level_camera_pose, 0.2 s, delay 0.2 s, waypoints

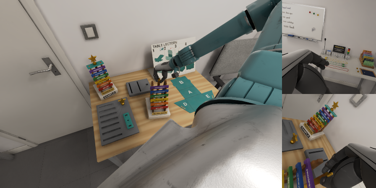R 107 443 466, -1 100 0, -75 0 66, 7, tips 14 36 124, 22 57 125, 4 58 126. L -593 134 -140, -61 64 46, 63 4 77, 96, tips 15 12 123, 21 -106 124, 4 -106 125. Base. Head -42 51. Camera 1478, 0 77 63, 100 0 0
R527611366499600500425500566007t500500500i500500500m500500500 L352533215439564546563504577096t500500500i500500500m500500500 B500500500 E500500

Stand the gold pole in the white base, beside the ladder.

R527611367500600501425499566000t502516494i499490496m501493497 L352534215439565546563504577096 B500499500
